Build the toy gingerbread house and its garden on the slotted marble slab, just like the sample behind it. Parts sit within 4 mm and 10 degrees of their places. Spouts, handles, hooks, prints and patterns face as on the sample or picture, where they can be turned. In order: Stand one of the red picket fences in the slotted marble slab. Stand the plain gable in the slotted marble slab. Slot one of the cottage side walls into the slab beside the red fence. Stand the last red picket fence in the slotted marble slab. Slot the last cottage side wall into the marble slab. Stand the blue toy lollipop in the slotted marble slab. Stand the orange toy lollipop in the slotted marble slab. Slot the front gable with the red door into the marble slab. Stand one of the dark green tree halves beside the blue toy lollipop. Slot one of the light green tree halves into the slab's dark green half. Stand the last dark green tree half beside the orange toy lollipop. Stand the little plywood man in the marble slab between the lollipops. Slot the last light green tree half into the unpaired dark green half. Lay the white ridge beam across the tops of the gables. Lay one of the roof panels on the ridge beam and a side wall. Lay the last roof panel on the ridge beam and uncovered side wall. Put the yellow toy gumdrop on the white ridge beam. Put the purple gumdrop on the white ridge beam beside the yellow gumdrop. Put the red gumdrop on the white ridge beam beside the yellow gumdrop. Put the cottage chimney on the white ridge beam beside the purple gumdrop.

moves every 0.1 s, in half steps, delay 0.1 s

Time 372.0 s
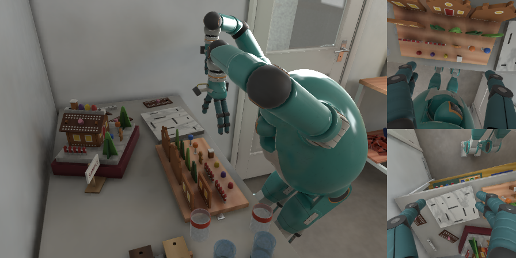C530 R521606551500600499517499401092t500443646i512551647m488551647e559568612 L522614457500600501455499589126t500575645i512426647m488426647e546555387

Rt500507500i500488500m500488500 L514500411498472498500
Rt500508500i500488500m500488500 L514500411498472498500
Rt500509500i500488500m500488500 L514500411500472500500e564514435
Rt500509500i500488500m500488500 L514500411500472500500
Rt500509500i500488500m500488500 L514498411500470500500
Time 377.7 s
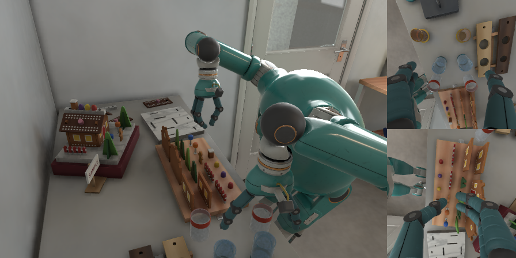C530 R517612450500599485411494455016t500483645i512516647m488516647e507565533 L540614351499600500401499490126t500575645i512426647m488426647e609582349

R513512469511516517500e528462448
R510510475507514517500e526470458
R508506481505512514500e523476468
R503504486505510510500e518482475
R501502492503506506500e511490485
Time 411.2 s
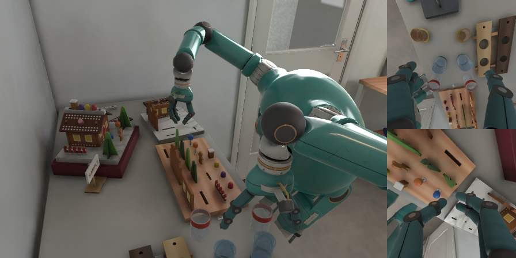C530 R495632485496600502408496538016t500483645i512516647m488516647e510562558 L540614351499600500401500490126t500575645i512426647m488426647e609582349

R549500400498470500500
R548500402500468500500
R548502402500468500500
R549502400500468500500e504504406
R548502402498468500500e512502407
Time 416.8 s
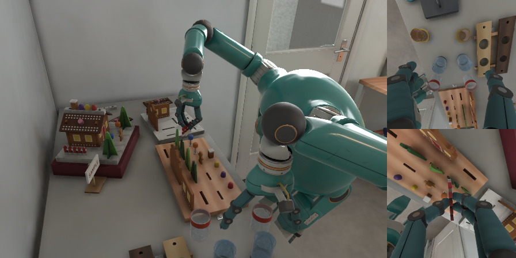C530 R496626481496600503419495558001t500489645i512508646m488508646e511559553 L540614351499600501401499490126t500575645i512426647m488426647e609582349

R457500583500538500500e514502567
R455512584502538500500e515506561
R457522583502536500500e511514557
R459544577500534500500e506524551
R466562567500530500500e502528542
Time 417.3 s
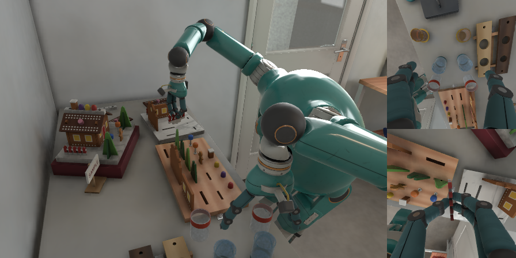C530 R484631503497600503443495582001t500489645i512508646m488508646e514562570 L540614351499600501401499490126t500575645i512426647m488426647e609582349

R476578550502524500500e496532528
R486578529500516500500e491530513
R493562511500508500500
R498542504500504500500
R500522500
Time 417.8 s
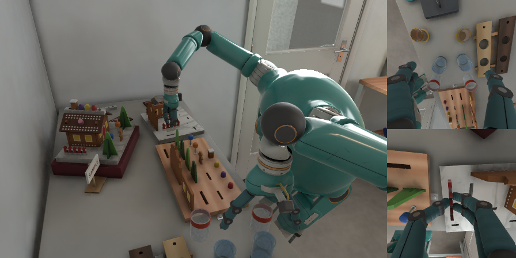C530 R480648511498600504455495589001t500489645i512508646m488508646e512569574 L540614351499600501401499490126t500575645i512426647m488426647e609582349

hold
hold
hold
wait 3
R500504500500500502500
R500508502
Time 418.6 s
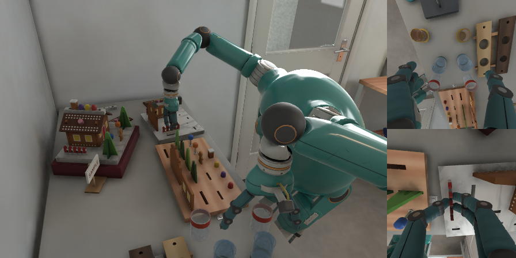C530 R480650511497600504455495589001t500489645i512508646m488508646e512570574 L540614351499600501401499490126t500575645i512426647m488426647e609582349

R500512502
R500514502
R500514500
R500512500
R500508500
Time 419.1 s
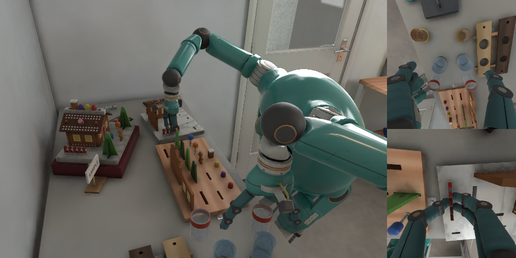C530 R480654511497600504455495589001t500489645i512508646m488508646e511571574 L540614351499600501401499490126t500575645i512426647m488426647e609582349

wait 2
Rt500505498i500496498m500496498
Rt500499500i500499500m500499500
Rt500498500i500502500m500502500
Rt500497500i500503500m500503500
Rt500497500i500504500m500504500
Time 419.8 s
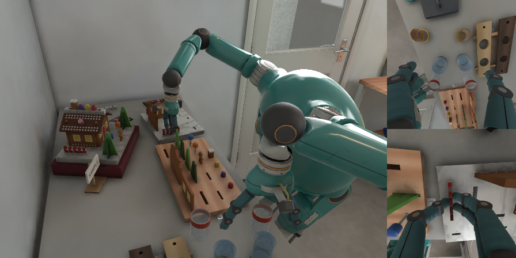C530 R480654511497600504455495589004t500487645i512509647m488509646e511571574 L540614351499600501401499490126t500575645i512426647m488426647e609582349

Rt500495500i500506500m500506500
Rt500497500
Ri500504500
Rm500502500
hold
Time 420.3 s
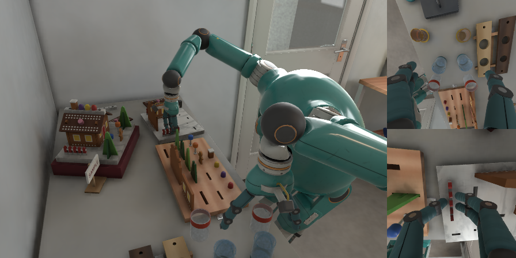C530 R480654511497600504455495589015t500483645i512515647m488515646e511571574 L540614351499600501401499490126t500575645i512426647m488426647e609582349

R500492500
R500476500
R501452494500498500500t500499500i500501500m500501500
R504432482500492500500
R507426460500482500500e506466478
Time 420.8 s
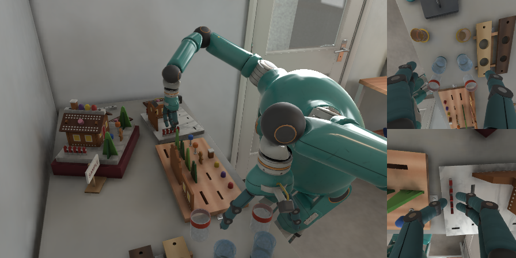C530 R480644510497600504453495588016t500483645i512516647m488516646e512568574 L540614351499600501401499490126t500575645i512426647m488426647e609582349

R514434433500472500500e496466451
R517448413500464500500e489474437
R520462409500462500500
R520472407500462500500
R520478407500462500500
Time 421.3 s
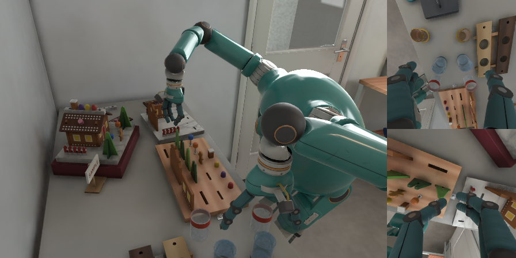C530 R486631485496600503425495566017t500482645i512517647m488517646e510562557 L540614351499600500401499490126t500575645i512426647m488426647e609582349

R518482407500462500500
R518484409500462500500e495496419
R520486407500462500500e499496418
R520484407500462500500e501502418
R520484407500462500500e505506418
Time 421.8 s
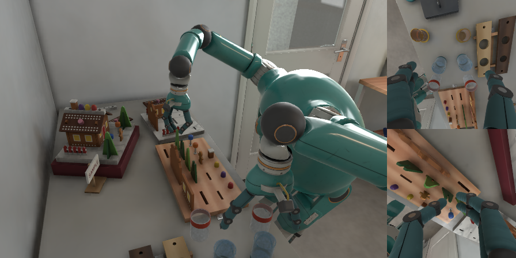C530 R491626463495600502408495539017t500482645i512517647m488517646e508562535 L540614351499600500401499490126t500575645i512426647m488426647e609582349

R518486407500462500500e511508417
R518484407500460500500
R520484407498460500500
R520488407498462502500
R520494407500462502500
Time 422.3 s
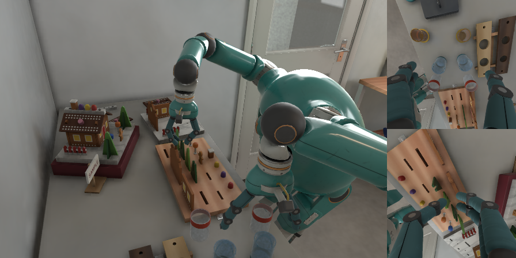C530 R496623437495600500400495503017t500482645i512517647m488517646e513566512 L540614351499600500401499490126t500575645i512426647m488426647e609582349

R520504407500462502500
R518516407500462500500e548532406
R517536419500466500500
R514556435498472502500
R507564460498482502500
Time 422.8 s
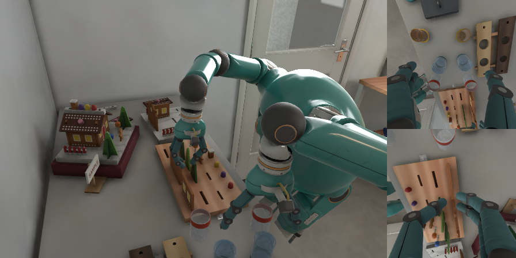C530 R502632414496600498405495469017t500482645i512517647m488517646e524576488 L540614351499600501401499490126t500575645i512426647m488426647e609582349

R502552482500490502500
R499532494500496500500
hold
hold
hold
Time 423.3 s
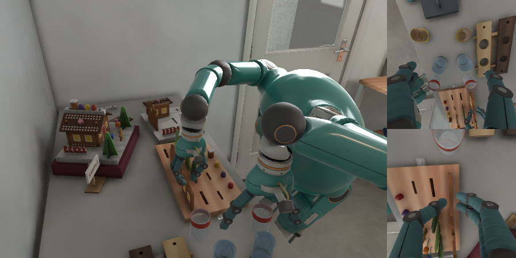C530 R502638413496600498406495467017t500482645i512517647m488517646e524581486 L540614351499600501401499490126t500575645i512426647m488426647e609582349

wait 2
R500520502
R500538502
R500542502
R500536500
R500522500498500500500
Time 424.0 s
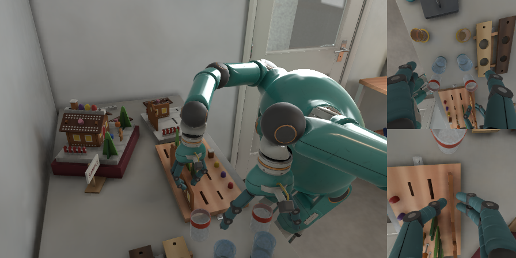C530 R501646413495600498406495467017t500482645i512517647m488517646e522585487 L540614351499600501401499490126t500575645i512426647m488426647e609582349

hold
hold
Rt500503500i500496500m500496500
Rt500504500i500495500m500495500
Ri500495500
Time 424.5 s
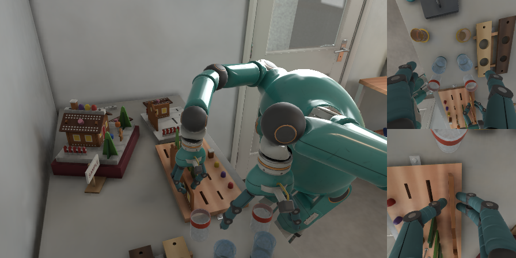C530 R502647413496600497406495467011t500485645i512513647m488513647e522585487 L540614351499600501401499490126t500575645i512426647m488426647e609582349

Rt500504501i500495500m500495500
Rt500504501i500495500m500495500
Rt500504500i500495500m500495500
Rt500501500i500499500m500499500
Rt500506497i500496498m500496498
Rt500511495i500493496m500493496
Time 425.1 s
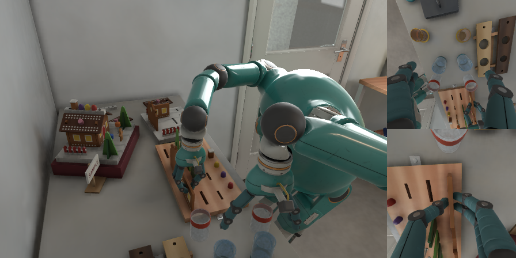C530 R502646413496600497406495467005t500488646i512510647m488510647e522585487 L540614351499600501401499490126t500575645i512426647m488426647e609582349

Rt500514493i500490495m500490495
R500498500t500513494
R500484500i500490496
R500464500e510478497 Le498500500
R500440500e514464495
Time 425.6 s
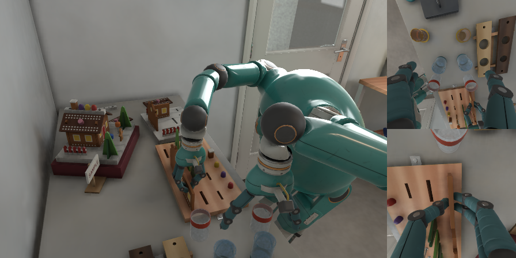C530 R502643413496600497406495467003t500489645i512509646m488509646e522583487 L540614351499600501401499490126t500575645i512426647m488426647e609582349

R500418500
R500402500
R500396502
R497398516500508500500
R491410533500516500500
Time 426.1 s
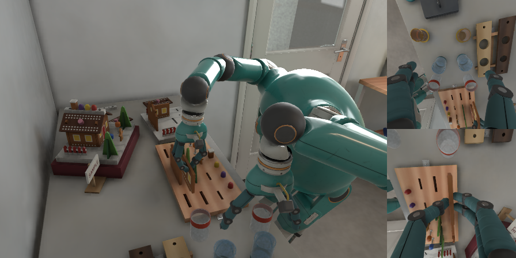C530 R502620413496600497406495467003t500489645i512509646m488509646e528572486 L540614351499600501401499490126t500575645i512426647m488426647e609582349

R485444557502522500500e475454556
R484478575502528500500e453458584
R480496589500532498500e443466602
R480500599500536498500e449470608
R479500605500538500500e459472605
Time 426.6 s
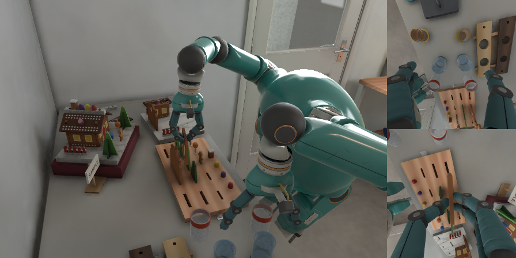C530 R497610432495600499401495491003t500489645i512509646m488509646e517561508 L540614351499600501401499490126t500575645i512426647m488426647e609582349

R479500603500538500500e469480604
R479498603500536498500e478484598
R479498603500536498500e486484595
R479498605502538498500e492488594
R479498605502538500500e498490592
